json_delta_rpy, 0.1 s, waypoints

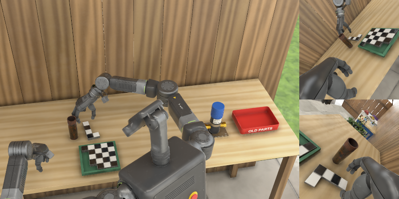R 650 -62 54, -1 0 -100, 40 92 0, 53, tips 15 13 125, 24 81 126, 6 81 126, -10 40 66, -21 39 60. L 479 262 113, 0 -1 -100, -64 77 0, 37, tips 15 -20 125, 23 -73 125, 7 -72 125, -10 -40 66, -21 -39 59. Base. Camera -626 689 1420, 56 -51 -65, -66 -75 2

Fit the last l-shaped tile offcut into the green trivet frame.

{"right": {"position": {"x": 2.2, "y": 0.8, "z": -8.5}, "rotation": {"roll": -0.2, "pitch": -0.3, "yaw": 1.2}, "thumb": {"thumb_x": -0.7, "thumb_y": 0.2, "thumb_z": 0.0}, "index": {"index_x": 0.0, "index_y": 0.7, "index_z": 0.0}, "middle": {"middle_x": 0.0, "middle_y": 0.3, "middle_z": 0.5}, "ring": {"ring_x": 0.0, "ring_y": 0.0, "ring_z": 0.1}, "little": {"little_x": 0.8, "little_y": 0.0, "little_z": -0.6}}, "left": {"position": {"x": -0.1, "y": -1.2, "z": 0.1}, "rotation": {"roll": 0.1, "pitch": -0.1, "yaw": -0.5}, "thumb": {"thumb_x": 0.1, "thumb_y": 0.2, "thumb_z": 0.1}, "index": {"index_x": -0.3, "index_y": 0.5, "index_z": 0.0}, "middle": {"middle_x": 0.0, "middle_y": -0.1, "middle_z": 0.0}, "ring": {"ring_x": -0.1, "ring_y": -0.1, "ring_z": -0.8}, "little": {"little_x": 0.8, "little_y": 0.1, "little_z": -1.4}}, "base": {"forward": -0.3, "left": -0.2, "turn_left": 0.0}}
